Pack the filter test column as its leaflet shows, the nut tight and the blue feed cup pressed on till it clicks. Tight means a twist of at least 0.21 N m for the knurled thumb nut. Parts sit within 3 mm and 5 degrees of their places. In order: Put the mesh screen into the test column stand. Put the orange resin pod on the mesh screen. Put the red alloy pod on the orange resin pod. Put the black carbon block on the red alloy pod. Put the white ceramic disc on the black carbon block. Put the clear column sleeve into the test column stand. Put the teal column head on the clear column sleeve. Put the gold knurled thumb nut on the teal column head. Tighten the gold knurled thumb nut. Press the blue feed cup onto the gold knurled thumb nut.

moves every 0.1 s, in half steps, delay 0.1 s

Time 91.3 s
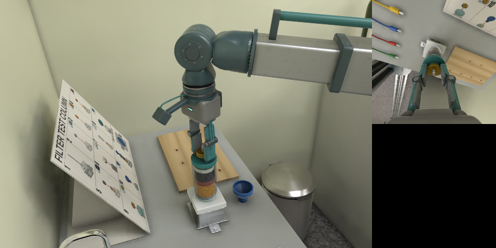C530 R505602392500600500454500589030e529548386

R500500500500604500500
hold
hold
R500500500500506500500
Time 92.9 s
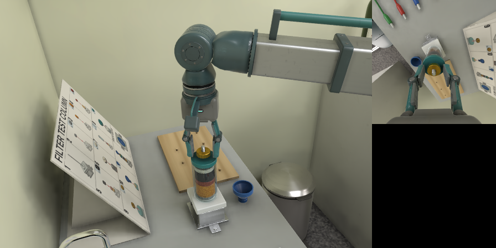C530 R505602392500600500400500494043e529548386

R500500500500350500500
R500500500500352500500
R500500500500352500500
R500500500500350500500
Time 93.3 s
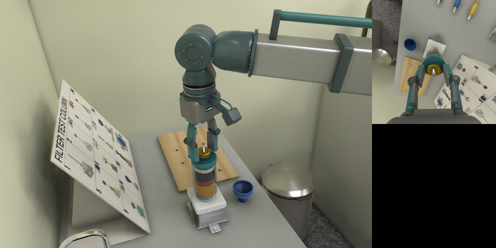C530 R505602392500600500437500422043e529548386

R500500500500350500500
R500500500500350500500
R500500500500350500500
R500500500500350500500
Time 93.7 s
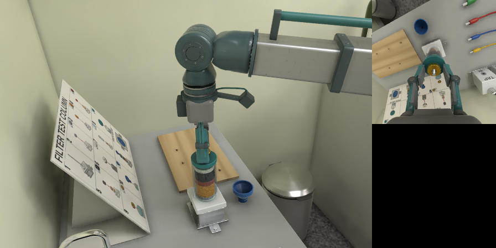C530 R505602392500600500515500401043e529548386

R500500500500350500500
R500500500500350500500
R500500500500350500500
R500500500500350500500
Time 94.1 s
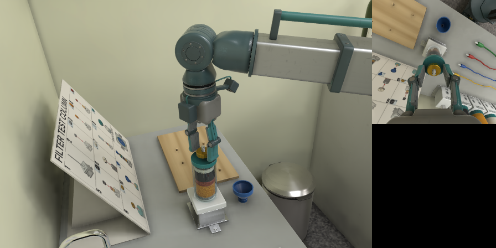C530 R505602392500600500583500444043e529548386

R500500500500350500500
R500500500500350500500
R500500500500350500500
R500500500500352500500
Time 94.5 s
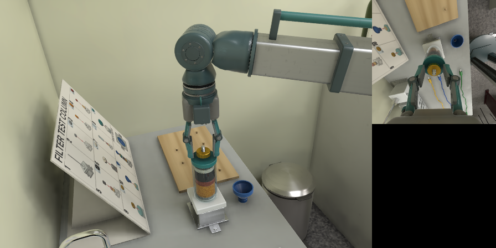C530 R505602392500600500597500523043e529548386

R500500500500352500500
R500500500500358500500
R500500500500396500500
R500500500500440500500
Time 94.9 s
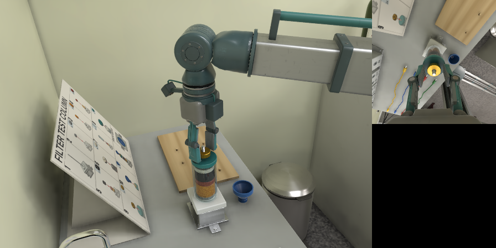C530 R505602392500600500553500585043e529548386

hold
R500500500500494500460
R500500500500500500460
R500500500500500500460
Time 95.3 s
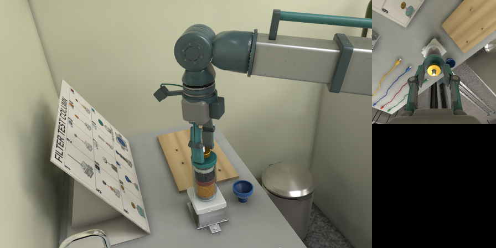C530 R505602392500600500545500590040e529548386

R500500500500500500461
hold
hold
hold
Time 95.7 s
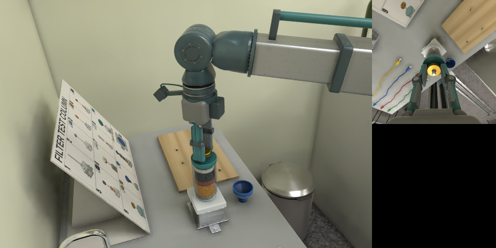C530 R505602392500600500545500590030e529548386

hold
R500500500501546502500
R500500500501592502500
R500500500500632500500
R500500500500644500500
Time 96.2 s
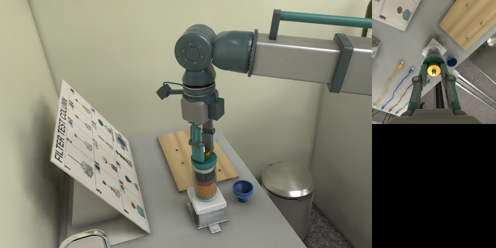C530 R505602392500600500567500574030e529548386

R500500500500648500500
R500500500500650500500
R500500500500650500500
R500500500500650500500
